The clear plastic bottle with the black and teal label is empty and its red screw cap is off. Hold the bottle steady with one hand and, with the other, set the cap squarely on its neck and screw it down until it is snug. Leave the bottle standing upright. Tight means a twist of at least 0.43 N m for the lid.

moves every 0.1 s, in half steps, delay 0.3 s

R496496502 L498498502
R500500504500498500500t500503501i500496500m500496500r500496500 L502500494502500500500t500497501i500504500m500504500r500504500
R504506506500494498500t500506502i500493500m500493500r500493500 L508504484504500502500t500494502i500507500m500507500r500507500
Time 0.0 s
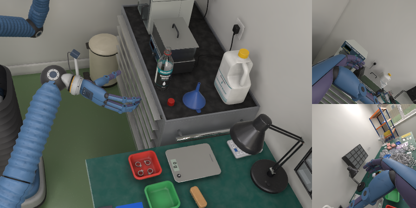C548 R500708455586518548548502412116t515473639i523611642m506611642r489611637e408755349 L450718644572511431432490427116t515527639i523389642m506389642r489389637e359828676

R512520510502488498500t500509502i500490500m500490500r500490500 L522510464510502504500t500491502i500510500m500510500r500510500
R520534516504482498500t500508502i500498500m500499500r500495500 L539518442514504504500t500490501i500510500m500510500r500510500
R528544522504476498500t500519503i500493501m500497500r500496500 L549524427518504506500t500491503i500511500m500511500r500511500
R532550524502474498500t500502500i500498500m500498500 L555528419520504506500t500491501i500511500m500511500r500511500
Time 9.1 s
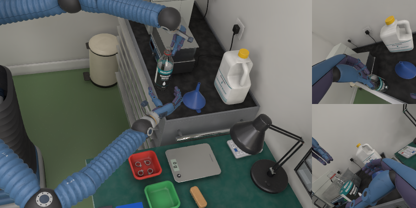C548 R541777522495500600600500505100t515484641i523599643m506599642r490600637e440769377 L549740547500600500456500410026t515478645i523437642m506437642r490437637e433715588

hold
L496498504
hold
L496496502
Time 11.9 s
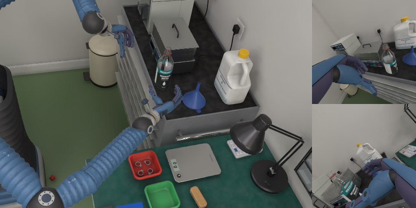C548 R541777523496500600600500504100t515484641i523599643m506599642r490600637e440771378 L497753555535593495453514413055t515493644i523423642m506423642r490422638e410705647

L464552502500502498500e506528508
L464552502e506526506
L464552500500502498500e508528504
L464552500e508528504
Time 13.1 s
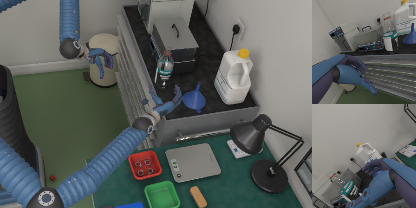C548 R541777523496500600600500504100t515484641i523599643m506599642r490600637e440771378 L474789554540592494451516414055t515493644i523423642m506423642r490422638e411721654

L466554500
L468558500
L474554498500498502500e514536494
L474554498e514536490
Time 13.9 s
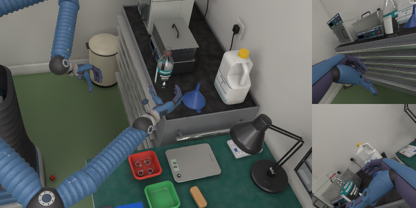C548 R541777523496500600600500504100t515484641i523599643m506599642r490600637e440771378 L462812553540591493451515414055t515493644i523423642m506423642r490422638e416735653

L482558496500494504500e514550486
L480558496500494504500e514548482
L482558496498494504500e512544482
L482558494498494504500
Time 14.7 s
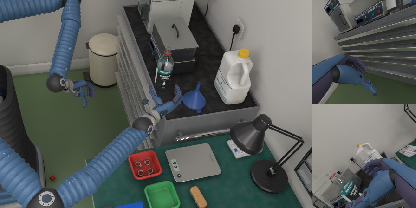C548 R541777523496500600600500504100t515484641i523599643m506599642r490600637e440771378 L453840551535593494457511410055t515493644i523423642m506423642r490422638e421753647

L482560494500494504500
L484558496498494504500
L482558496498494504500e500546488
L482558496498494504500e500544484
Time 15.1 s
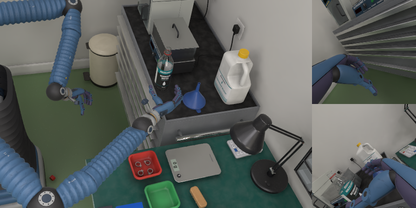C548 R541777523496500600600500504100t515484641i523599643m506599642r490600637e440771378 L449853549532595495460508409055t515493644i523423642m506423642r490422638e421766645

L484558494498496504500e498546484
L482560494498496504500e496550486
L482558494498494504500e496548486
L482558496498494506500e496546484
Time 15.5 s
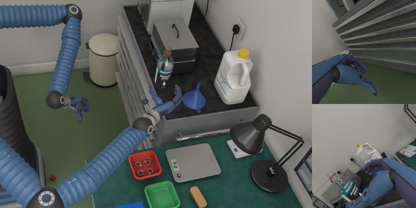C548 R541777523496500600600500504100t515484641i523599643m506599642r490600637e440771378 L446867548529596495464506407055t515493644i523423642m506423642r490422638e421777642

L484558496500494506500e492548486
L484560496500494504500e488556488
L482558496498494504500e482560492
L480560494498496504500e480562492
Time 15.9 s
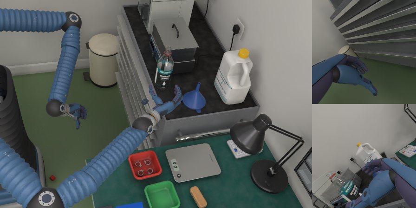C548 R541777523496500600600500504100t515484641i523599643m506599642r490600637e440771378 L442880547526597495468504406055t515493644i523423642m506423642r490422638e420786640

L484558494498496504500e480558490
L484558494498494504500e480558490
L482558496498492504500e478556490
L482558496498494504500e478554490
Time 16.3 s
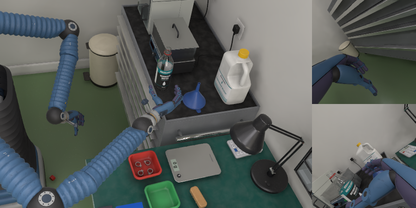C548 R541777523496500600600500504100t515484641i523599643m506599642r490600637e440771378 L439894546522597495471502404055t515493644i523423642m506423642r490422638e417799638

L482556496498494506500e476552490
L482556496498492506500e474554490
L482552498498490506500e474552490
L482552498496490508500e472550492
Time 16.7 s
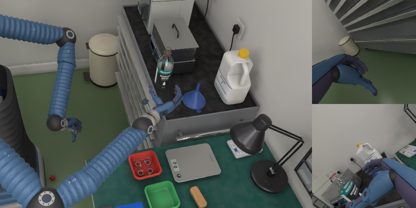C548 R541777523496500600600500504100t515484641i523599643m506599642r490600637e440771378 L435907544519598495476500403055t515493644i523423642m506423642r490422638e412810636

L482552498496488508500e470550492
L476562498496484510500e462558488
L466580498494478514500e448576485
L462594500494472518500e436584483
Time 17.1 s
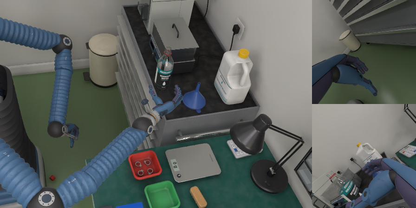C548 R541777523496500600600500504100t515484641i523599643m506599642r490600637e440771378 L431919544514599495482497402055t515493644i523423642m506423642r490422638e406821634

L460600500492470520500e434582479
L460598500492470520500e436574477
L458598500492470520500
L460598500492470520500
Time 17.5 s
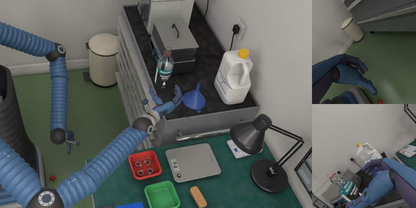C548 R541777523496500600600500504100t515484641i523599643m506599642r490600637e440771378 L425937543504600492499493400055t515493644i523423642m506423642r490422638e396836632

L462596502494472518500
L462594500494476516500e462544462
L466592498494480512500e455548457
L474570498496486508500e448546463
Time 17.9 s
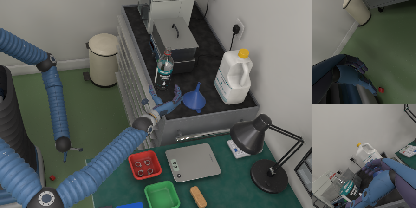C548 R541777523496500600600500504100t515484641i523599643m506599642r490600637e440771378 L415959542491599486523489403055t515493644i523423642m506423642r490422638e383851626

L484532500e468528478
L498504500
hold
hold
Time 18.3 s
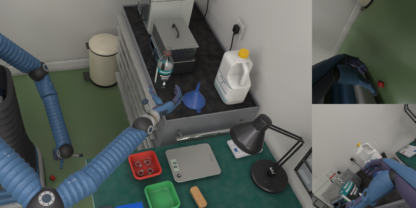C548 R541777523496500600600500504100t515484641i523599643m506599642r490600637e440771378 L408978541483597481539488408055t515493644i523423642m506423642r490422638e373861619

hold
hold
L502498500
hold
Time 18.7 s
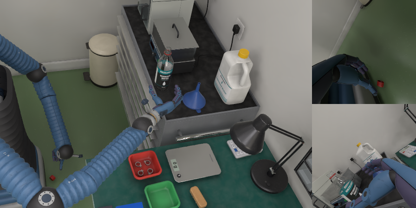C548 R541777523496500600600500504100t515484641i523599643m506599642r490600637e440771378 L408979541483597480539488409055t515493644i523423642m506423642r490422638e371861618

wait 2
L488534498500498502500
L478568494498496502500
L472578494e463536446
L480568496e465532448
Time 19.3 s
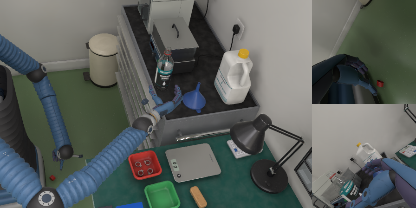C548 R541777523496500600600500504100t515484641i523599643m506599642r490600637e440771378 L408979541483597480539488409055t515493644i523423642m506423642r490422638e372861618

L482554496
L488536496
L492520500
L494508500
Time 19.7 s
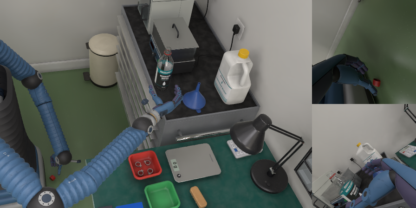C548 R541777523496500600600500504100t515484641i523599643m506599642r490600637e440771378 L404992540482596479541488409055t515493644i523423642m506423642r490422638e365867608

L500500500
L500498500500500500500
hold
hold
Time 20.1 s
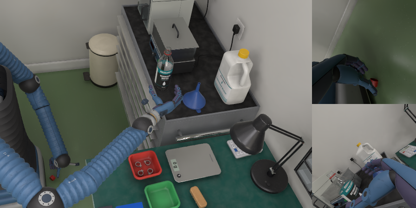C548 R541777523496500600600500504100t515484641i523599643m506599642r490600637e440771378 L401999540483596479541488409055t515493644i523423642m506423642r490422638e363869604

L498502498502498502500t500502499i500498500m500499500r500499500
L494510498504498504500r500498500
L486522496504496508500m500499500
L480532496506494512500
L480534492506494510500
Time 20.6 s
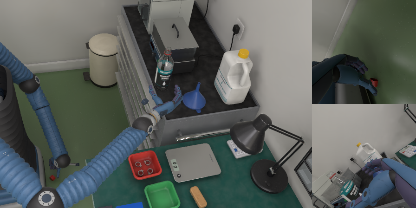C548 R541777523496500600600500504100t515484641i523599643m506599642r490600637e440771378 L401999540482596479541488409055t515493644i523423642m506423642r490422638e364869603

L482534492504496508500
L486530494
L490526494
L490520496
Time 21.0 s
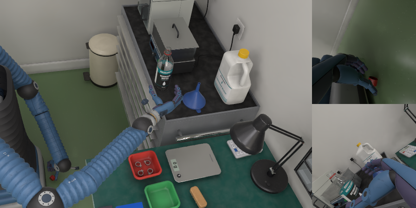C548 R541777523496500600600500504100t515484641i523599643m506599642r490600637e440771378 L397999538476595482545495411057t515493644i523422642m506422642r490421637e363871593

L492512496t499498500i500501500m500502500r500502500
L496506498t499495500i500505500m500505500r500505500
L498504498t500492500i500508500m500508500r500508500
Lt500490500i500510500m500510500r500510500
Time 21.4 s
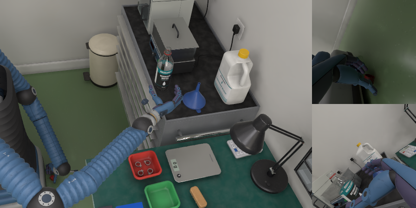C548 R541777523496500600600500504100t515484641i523599643m506599642r490600637e440771378 L395999537474595483546496411057t515493644i523422642m506422642r490421637e362872584

Lt500495500i500510500m500511500r500511500
Lt500496500i500504500m500505500r500505500
Lt500501500i500505500m500499499r500504500
Lt500496501i500501500m500502499r500504500
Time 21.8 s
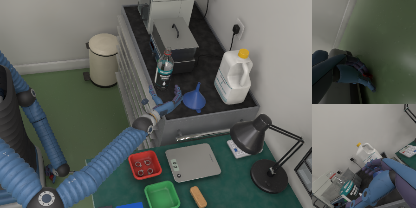C548 R541777523496500600600500504100t515484641i523599643m506599642r490600637e440771378 L394999537474595483546497411039t515483644i523430642m506430642r490429638e362872581

Lt500494501m500504499
Lt500495500
hold
hold
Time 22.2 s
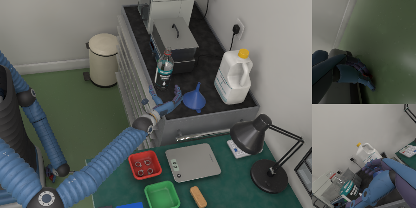C548 R541777523496500600600500504100t515484641i523599643m506599642r490600637e440771378 L394999537474595483546497411035t515483645i523435642m506431642r490436638e362872581

hold
L500494500
L502490502
L508488510500502500500
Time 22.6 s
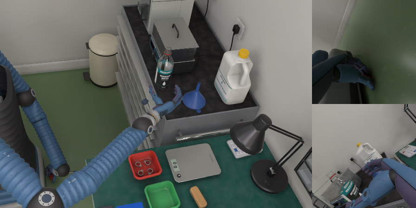C548 R541777523496500600600500504100t515484641i523599643m506599642r490600637e440771378 L394999537474595483546497411034t515481644i523434642m506432643r490439638e362872581

L516488520500504500500e516494512
L526490536500508500500
L533492554500510500500
L539494564500512500500
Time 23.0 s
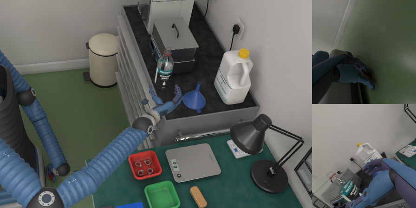C548 R541777523496500600600500504100t515484641i523599643m506599642r490600637e440771378 L395999538474595483545497411033t515481644i523434642m506432643r490439638e362872583

L543496569500514500500
L543496571500514500500
L545496571500514498500
L543496569500514498500e524486510
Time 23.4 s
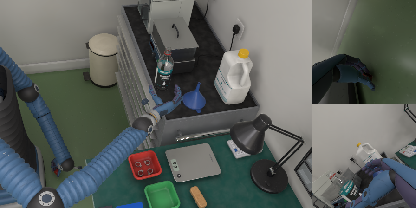C548 R541777523496500600600500504100t515484641i523599643m506599642r490600637e440771378 L401999546473595485540497408033t515481644i523434642m506432643r490439638e366870589

L543496569500514500500e526484506
L545496571500514500500t500496500e524486506
L541498568500514500500
L545496571500514498500
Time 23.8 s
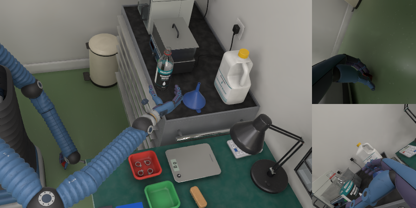C548 R541777523496500600600500504100t515484641i523599643m506599642r490600637e440771378 L411999563471595488529497404033t515481644i523434642m506432643r490439638e370868594

L543496571500514498500
L541496568500514500500
L541496564502512500500
L535500554502510498500
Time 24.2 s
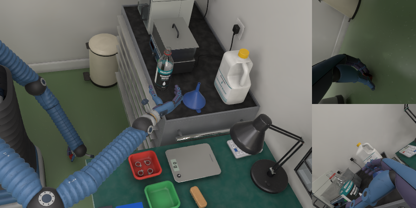C548 R541777523496500600600500504100t515484641i523599643m506599642r490600637e440771378 L420999576470595490520496402033t515480644i523434642m506431643r490439638e375865597

L524504540500508498500
L514504522500506498500
L504504510
L498502502
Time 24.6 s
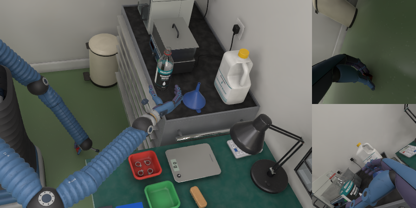C548 R541777523496500600600500504100t515484641i523599643m506599642r490600637e440771378 L429999592469595494510497401033t515480644i523434642m506431643r490439638e378863595

Lt500498500m500503498
Lt500499500m500501500
L498496500500500500500t500501500i500499500m500499500
Lr500499500
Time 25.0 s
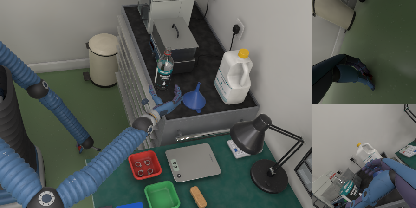C548 R541777523496500600600500504100t515484641i523599643m506599642r490600637e440771378 L431999595469595495507497400033t515480644i523434642m506431643r490439638e379863589

Lt500501500i500498500m500499500r500498500
Lt500501500i500498500m500499500r500498500
Lt500504500i500497500m500497500r500496500
Lt500509499i500494500m500494499r500492500
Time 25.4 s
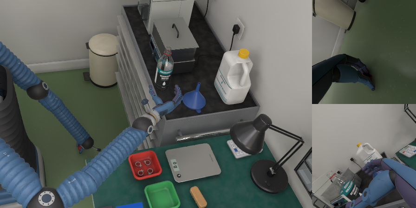C548 R541777523496500600600500504100t515484641i523599643m506599642r490600637e440771378 L431999595469595495507497400035t515481644i523434642m506430643r490438638e379863587

Lt500511499i500491500m500492499r500487500
Lt500509499i500492500m500495499r500489500
Li500494500m500499500
Li500496500
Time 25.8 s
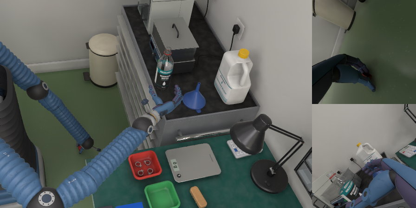C548 R541777523496500600600500504100t515484641i523599643m506599642r490600637e440771378 L431999595469595495507497400040t515484644i523431642m506428643r490435638e379863587

hold
hold
hold
hold
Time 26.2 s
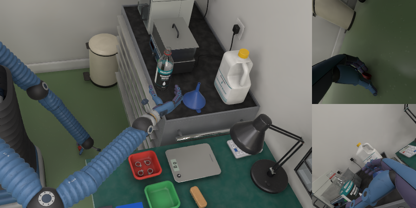C548 R541777523496500600600500504100t515484641i523599643m506599642r490600637e440771378 L431999595469595495507497400057t515494644i523421642m506423642r490422638e379863587

L498492500
L498484500
L498474500i500502500
L498462502
L498454500500502500500i500502500e503484582
L498454502500508500500i500501500e505482566
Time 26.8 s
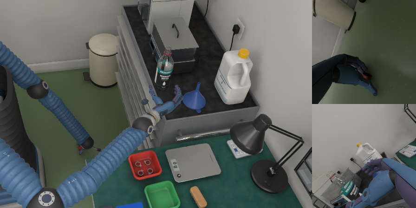C548 R541777523496500600600500504100t515484641i523599643m506599642r490600637e440771378 L431999595469595495507497400057t515494644i523420642m506423642r490422638e379863591

L498464498502514502500e503486542
L498478496504524502500e504494516
L496490496506532502500e504498502
L496492498508536502500
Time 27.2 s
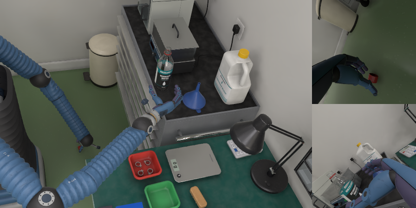C548 R541777523496500600600500504100t515484641i523599643m506599642r490600637e440771378 L431999595470595497504498400056t515494644i523422642m506423642r490422638e378860609

L496494496508536502500
L496498496508536502500
L496498496508538502500
L496496496508538502500
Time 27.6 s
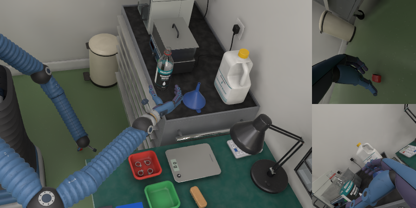C548 R541777523496500600600500504100t515484641i523599643m506599642r490600637e440771378 L431999595469595508483502402056t515494644i523423642m506423642r490422638e379858613

L496496496508536502500e508496498
L496496496508536502500
L494496496506536502500
L494498496506538502500
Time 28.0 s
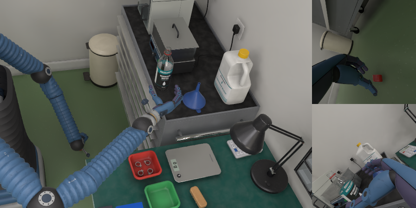C548 R541777523496500600600500504100t515484641i523599643m506599642r490600637e440771378 L430999595470593520459507409056t515494644i523423642m506423642r490422638e379858614

L494498498508538502500e486506504
L494498498508536502500e478512508
L492498498508536502500e474512514
L492498498508538502500e482508512
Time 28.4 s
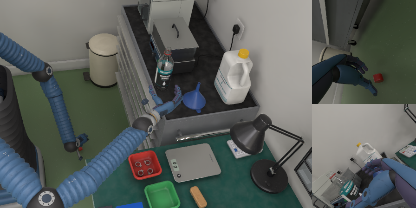C548 R541777523496500600600500504100t515484641i523599643m506599642r490600637e440771378 L430999595477591534433511426056t515494644i523423642m506423642r490422638e381857616

L494496498508538500500e482506514
L496496500506536500500e480506516
L492498498506536502500
L492498498508538502500
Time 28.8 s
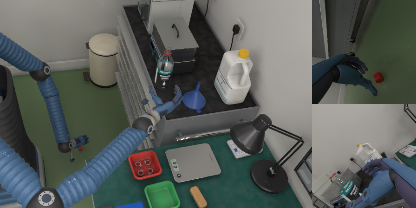C548 R541777523496500600600500504100t515484641i523599643m506599642r490600637e440771378 L429999595486588545415513448056t515494644i523423642m506423642r490422638e376858619

L492498498508538502500
L492498500508536502500e488500520
L494496502506536500500e482502524
L492498500506538502500e474504526
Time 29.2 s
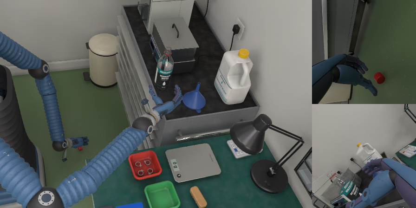C548 R541777523496500600600500504100t515484641i523599643m506599642r490600637e440771378 L428999595499585552404514475056t515494644i523423642m506423642r490422638e374858623

L494496500508538502500e480500524
L492498500508536502500
L492498500506536500500e482500524
L494498504506538502500e474500530
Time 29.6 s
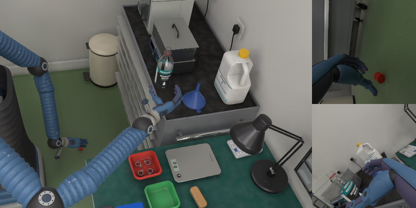C548 R541777523496500600600500504100t515484641i523599643m506599642r490600637e440771378 L428999595512582556401513503056t515494644i523423642m506423642r490422638e371858628

L490498502506538502500e472502530
L494496502506538500500e486496524
L492498502508538502500e488496524
L496498504508536502500e486494524
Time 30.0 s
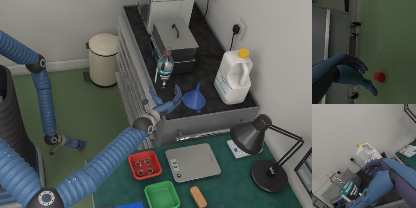C548 R541777523496500600600500504100t515484641i523599643m506599642r490600637e440771378 L427999595526579555405510530056t515494644i523423642m506423642r490422638e367857634

L492498504506536502500
L494496502506538502500e488492524
L494496502506536502500
L492498502506532502500
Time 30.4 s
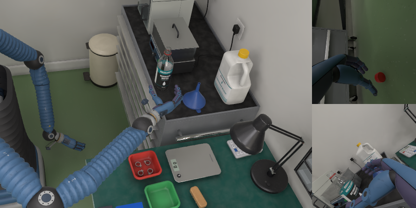C548 R541777523496500600600500504100t515484641i523599643m506599642r490600637e440771378 L426999595540576551417506556056t515494644i523423642m506423642r490422638e364856640

L498496504506528502500e494494514
L498498504504518502500
L498498502500508500500e484504506
Le488506502
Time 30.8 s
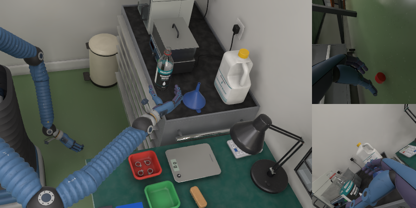C548 R541777523496500600600500504100t515484641i523599643m506599642r490600637e440771378 L426999594551575543435502576056t515494644i523423642m506423642r490422638e363853645

L498498500500502500500
L502496500
hold
Lt500499500i500502500m500502500r500502500
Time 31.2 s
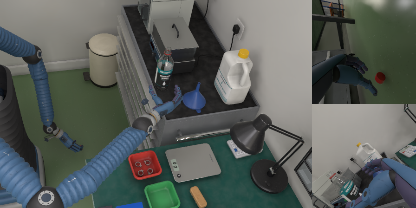C548 R541777523496500600600500504100t515484641i523599643m506599642r490600637e440771378 L426999595554574539441500581056t515494644i523423642m506423642r490422638e360853647

L500504502t500497501
L502512504500504498500t500495501i500503500m500502499
L506522506500508498500t499500500i500501500
L510532510500510498500t500501499r500501500
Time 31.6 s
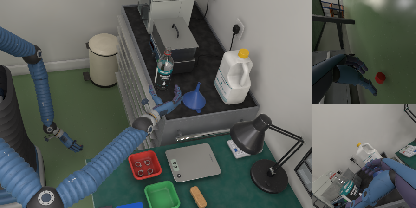C548 R541777523496500600600500504100t515484641i523599643m506599642r490600637e440771378 L426999595554574539442500582055t515493644i523424642m506424642r490423638e360853647

L510536508500508498500
L506534508500506498500m500500501
L506528504
L506520506t500498500i500502500m500501500r500502500
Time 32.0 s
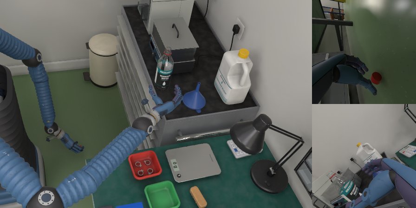C548 R541777523496500600600500504100t515484641i523599643m506599642r490600637e440771378 L427999596558573536447500585052t515492644i523425642m506425642r490424638e360856643

L504514500t500495500i500505500m500505500r500506500
L500508502t499492500i500508500m500508500r500509500
Lt499495500i500510500m500510500r500505500
L500498500t500499500i500505500m500505500r500505500
